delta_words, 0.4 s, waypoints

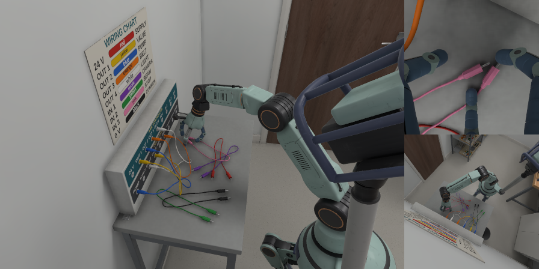R -79 805 930, -31 95 -5, 30 15 94, 68, tips 0 -42 145, 37 21 144, -37 21 144. Base. Camera 829, -1 64 77, 100 2 0

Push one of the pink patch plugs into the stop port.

R right 2 up 12 away 3 tipaway 0 close 7t500503496i494497493m505498493 B500500500
